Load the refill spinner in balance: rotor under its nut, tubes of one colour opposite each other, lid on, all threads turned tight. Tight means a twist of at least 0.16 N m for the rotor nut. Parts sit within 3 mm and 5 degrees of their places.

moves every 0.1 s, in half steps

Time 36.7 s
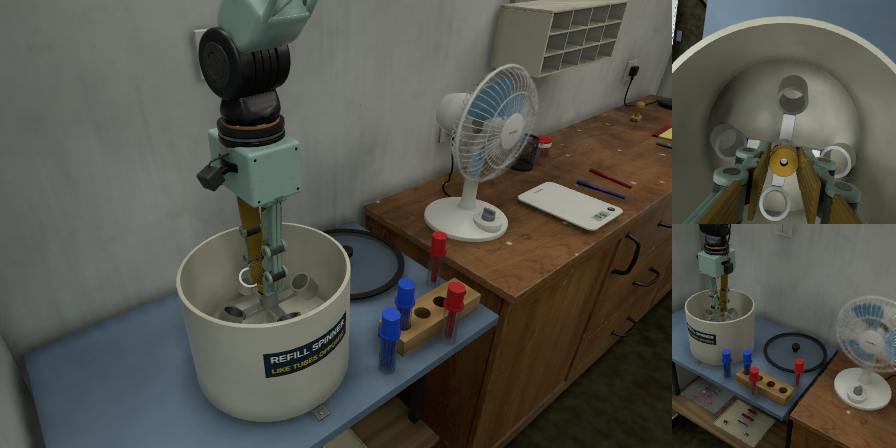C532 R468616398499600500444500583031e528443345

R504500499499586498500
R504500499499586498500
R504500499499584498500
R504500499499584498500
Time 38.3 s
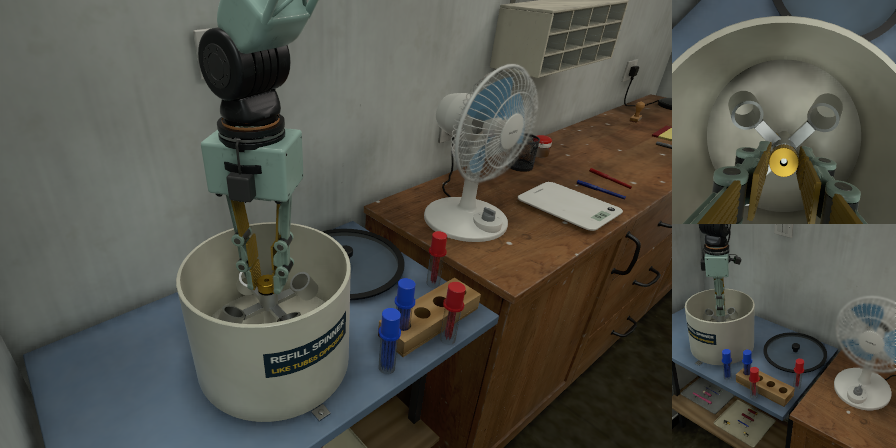C532 R469616398500600501597500476031e528443345

R502500496498586501500
R502500496500586500500
R502500496500584500500
R502500496498584501500
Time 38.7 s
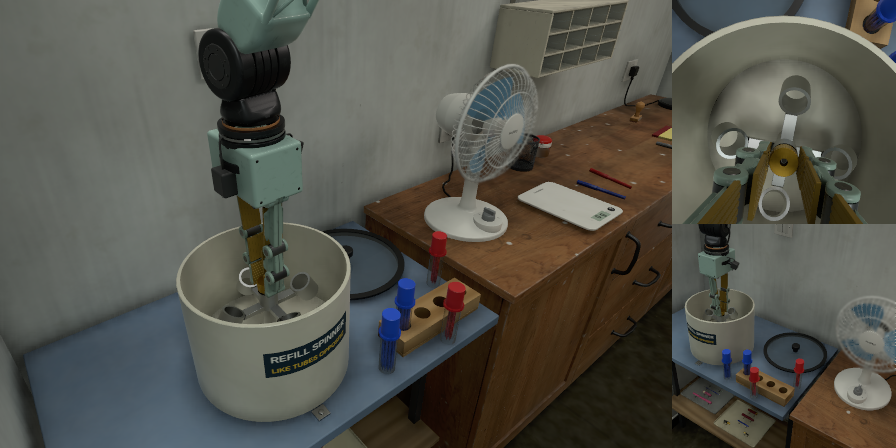C532 R469616398500600501559501419031e528443345

R500500497498586501500
R500500497498586501500
R500500497499586498500
R500500497499584498500
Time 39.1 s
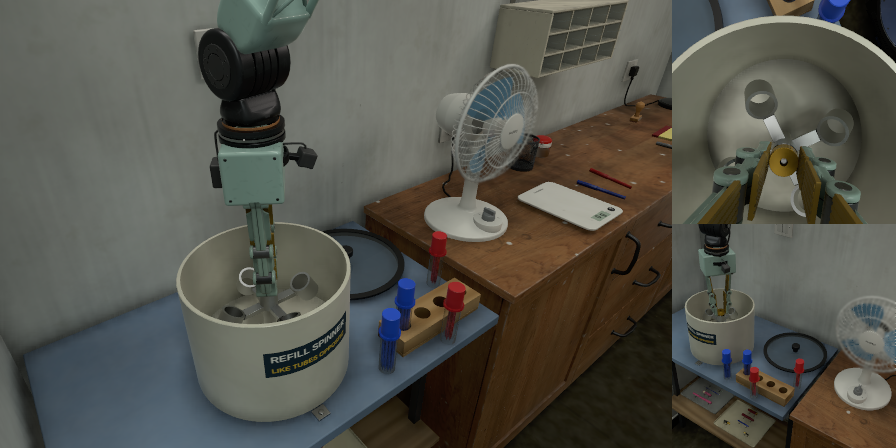C532 R469616398501600501500501400031e528443345

R500500497498582501500
R502500499500580503500
R502500499498566501510
R502500499499534498509
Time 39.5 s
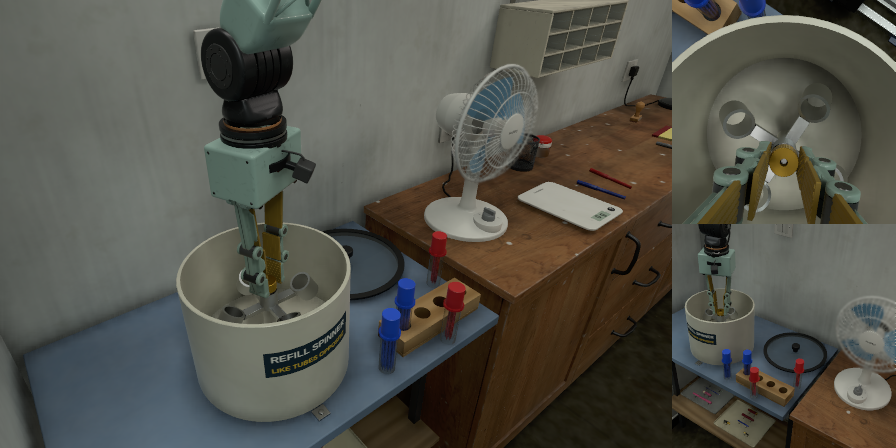C532 R469616398499600501454500411031e528443345

hold
R502500499499500498500
hold
hold
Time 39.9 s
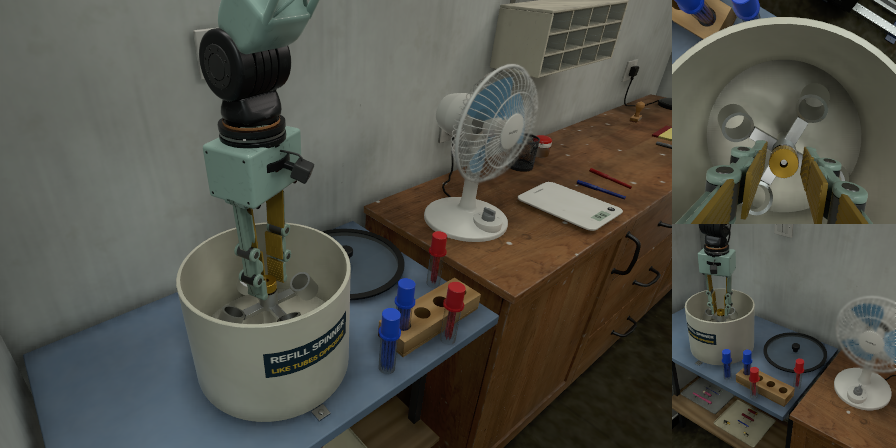C532 R469616398500600500450500413040e528443345

R500500500500486500500
R498500501500456500500
R499500498500430500500
R499500498500420500500
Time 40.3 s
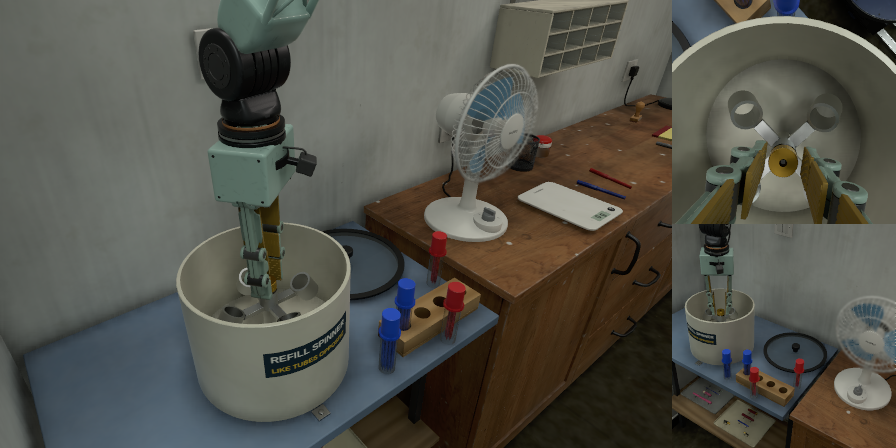C532 R469616397500600500484500401040e528443345

R500500500500416500500
R501500502500416500500
R500500500500416500500
R500500500500416500500
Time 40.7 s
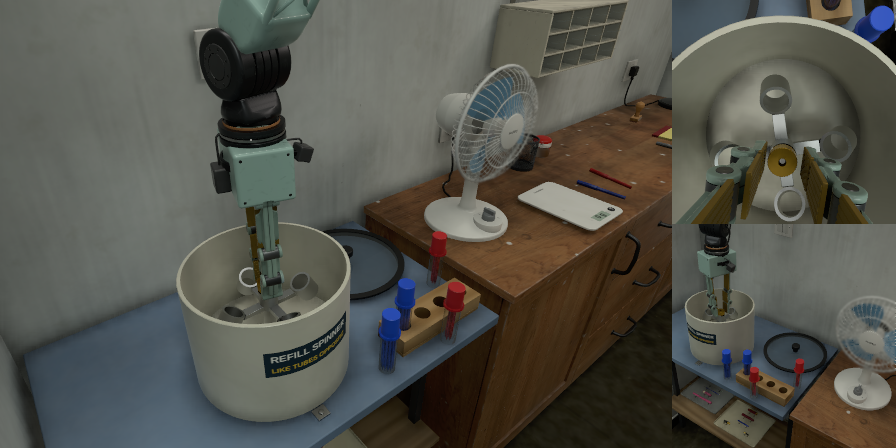C532 R469616398500600500545500411040e528443345

R500500500500416500500
R500500500500416500500
R500500500500416500500
R500500500500416500500
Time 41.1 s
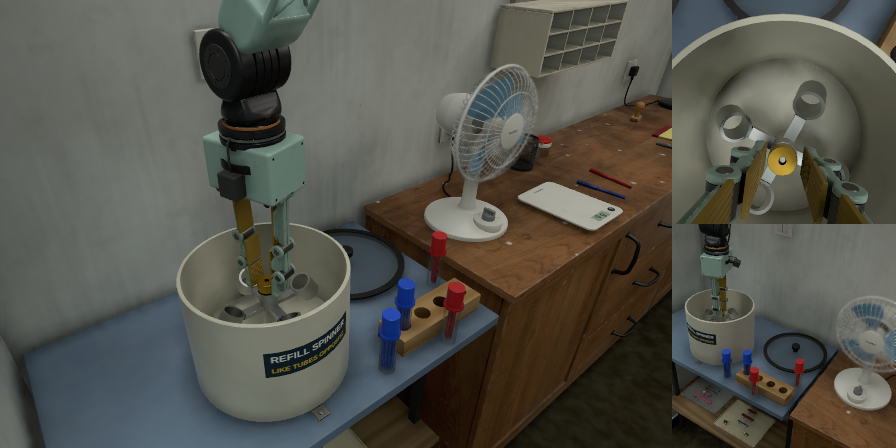C532 R469616398500600500589500454040e528443345

R500500500500416500500
R500500500500416500500
R500500500500416500500
R500500500500416500500
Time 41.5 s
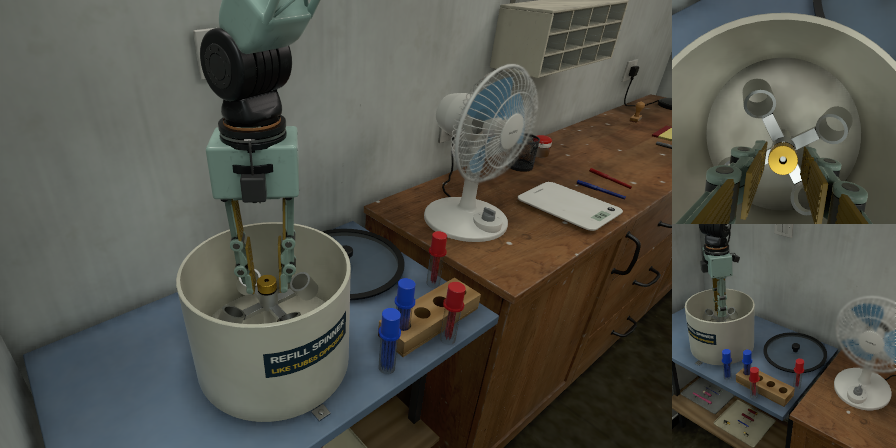C532 R469616398500600500600500506040e528443345

R500500500500418500500
R500500500500416500500
R500500500500416500500
R500500500500416500500
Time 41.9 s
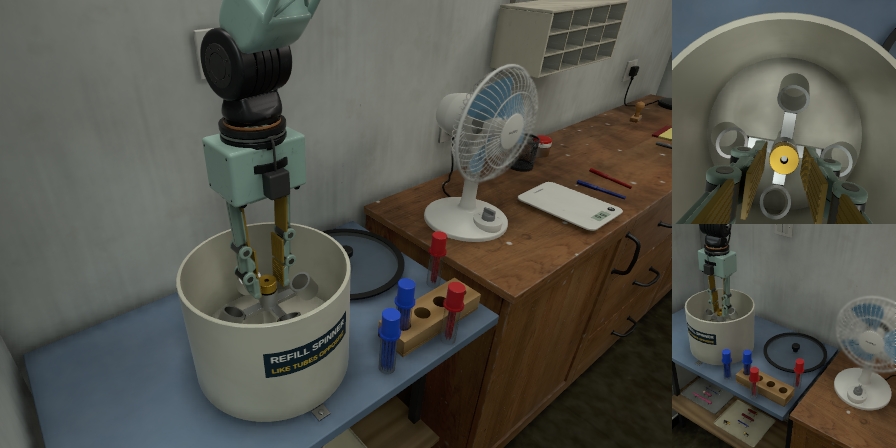C532 R469616398500600500572501569040e528443345

R500500500502418499500
R500500500502416499500
R500500500500416500500
R500500500500416500500
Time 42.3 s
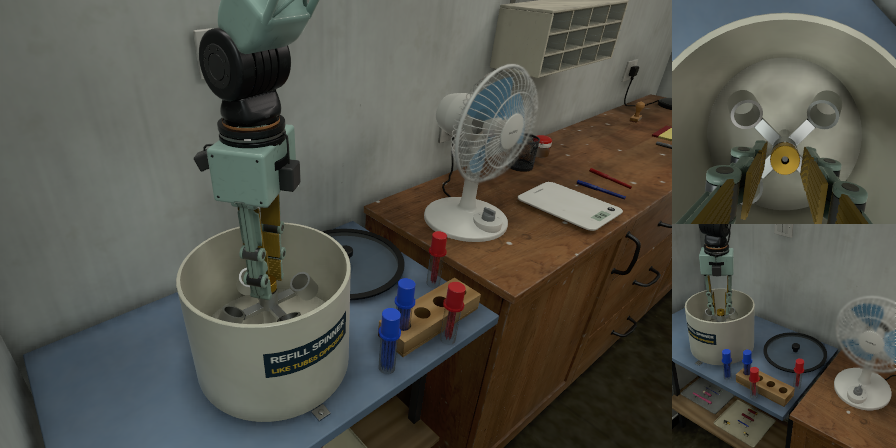C532 R469616398500600500519500598040e528443345

R500500500500416500500
R500500500500416500500
R500500500500416500500
R500500500500416500500
